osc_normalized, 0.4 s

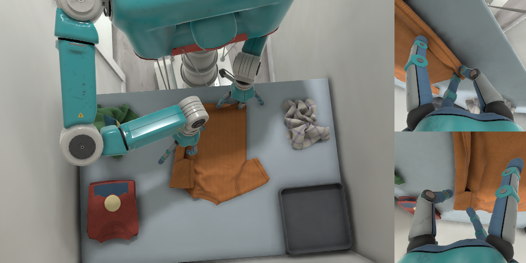R 356 -137 896, 28 -23 -93, 85 51 13, 40, tips 0 -27 123, 92 0 112, 0 27 123, -96 0 109. L 253 90 828, 34 -4 -94, -93 15 -34, 0, tips 0 5 125, 76 0 122, 0 -6 128, -75 0 122. Base. Camera 456 -111 1932, -13 3 -99, 22 98 0

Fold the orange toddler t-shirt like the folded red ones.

[0.234, 0.025, 0.005, -0.190, 0.123, 0.281, 0.37, 0.000, 0.000, 0.000, 0.000, 0.000, 0.000, 0.000, 0.000, 0.000, 0.000, 0.000, 0.000, 0.000, 0.000, 0.000, 0.000, 0.000, 0.000, 0.99, 0.000, 0.000, 0.000, 0.000, 0.000, 0.000, 0.000, 0.000, 0.000, 0.000, 0.000, 0.000, 0.000, 0.000, 0.000]
